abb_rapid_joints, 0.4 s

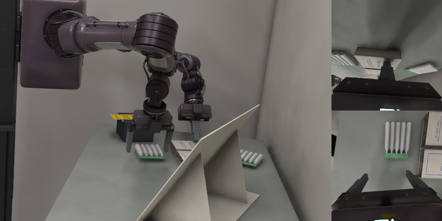R joints 108 55 -125 131 -57 -1 -112, 339 -159 65, -1 20 -98, 100 6 0, 110. L joints 73 28 -87 73 -55 17 41, 552 -2 45, -3 -62 -78, 100 -5 0, 0. Torso joints 724. Base. Camera -77 -1720 617, 27 93 -26, 96 -26 10
T_ROB_R: MoveAbsJ [108.4,55.5,-125.5,131.4,-57.3,-1.1,-112.3], vmax, fine, tool0;
T_ROB_R: g_MoveTo 109.8;
T_ROB_L: MoveAbsJ [73.2,28.0,-87.4,72.9,-55.1,17.0,41.5], vmax, fine, tool0;
T_ROB_L: g_MoveTo 0.0;
Set_torso [724.4];
Set_base [0.0,0.0,0.0];

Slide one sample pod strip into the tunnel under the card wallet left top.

T_ROB_R: MoveAbsJ [107.6,49.2,-121.5,129.3,-57.7,0.3,-102.9], vmax, fine, tool0;
T_ROB_L: MoveAbsJ [73.0,27.6,-88.0,72.2,-55.1,16.9,41.1], vmax, fine, tool0;
Set_base [0.0,-0.2,0.0];
